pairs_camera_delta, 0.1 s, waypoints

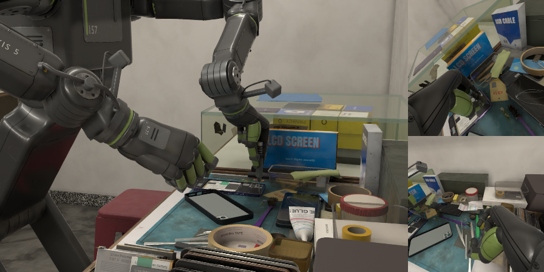R -29 63 729, 20 62 76, 95 5 -30, 16, tips 17 25 107, 17 69 108, 6 44 74, -10 40 66, -21 39 59. L 120 55 1005, 10 98 20, -53 22 -82, 1, tips 17 -34 124, 16 -56 126, 6 -45 62, -10 -44 55, -20 -38 54. Base. Camera 349, -1 -98 -21

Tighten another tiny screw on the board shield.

R: position x=+0 y=+0 z=+0 rotation rx=+0.0 ry=+0.1 rz=+0.5 grip=+1 thumb thumb_x=+0 thumb_y=-1 thumb_z=+0 index index_x=+0 index_y=+1 index_z=+0 middle middle_x=+0 middle_y=+1 middle_z=-1 little little_x=+0 little_y=+0 little_z=+0 | L: position x=+1 y=-6 z=-2 rotation rx=+0.1 ry=-0.7 rz=-0.1 grip=-1 thumb thumb_x=+1 thumb_y=-18 thumb_z=-6 index index_x=+4 index_y=+19 index_z=-8 ring ring_x=+0 ring_y=+0 ring_z=+0 little little_x=+1 little_y=-1 little_z=-1 | base forward=-1 left=+0 turn_left=+0.0
